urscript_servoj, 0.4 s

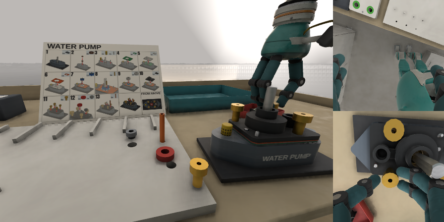R joints 41 102 -27 120 102 -87 -37, 344 -399 112, -1 0 -100, 29 96 0, 24, tips 0 -21 145, 12 20 146, -12 21 147. L joints 138 85 -83 101 -51 114 -37, 344 275 398, 0 0 -100, 0 -100 0, 126, tips 0 75 145, 12 -74 147, -12 -74 147. Torso joints 474. Base. Head -29 18. Camera 190 -45 189, 83 -45 -31, -48 -88 0
servoj([0.7185, 1.7771, -0.4706, 2.1006, 1.7847, -1.5117, -0.6502]) # right
rq_move(206) # right
set_thumb([0.000, -0.021, 0.145]) # right
set_index([0.012, 0.020, 0.146]) # right
set_middle([-0.012, 0.021, 0.147]) # right
servoj([2.4026, 1.4752, -1.4437, 1.7563, -0.8900, 1.9930, -0.6455]) # left
rq_move(0) # left
set_thumb([0.000, 0.075, 0.145]) # left
set_index([0.012, -0.074, 0.147]) # left
set_middle([-0.012, -0.074, 0.147]) # left
set_torso([0.474])
set_base([0.000, 0.000, 0.0000])
set_head([-0.4989, 0.3192])

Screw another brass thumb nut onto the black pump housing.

servoj([0.7153, 1.7824, -0.4710, 2.1090, 1.7783, -1.5013, -0.6258]) # right
rq_move(223) # right
set_thumb([0.000, -0.017, 0.145]) # right
set_index([0.012, 0.016, 0.146]) # right
set_middle([-0.012, 0.016, 0.147]) # right
set_head([-0.4960, 0.3173])
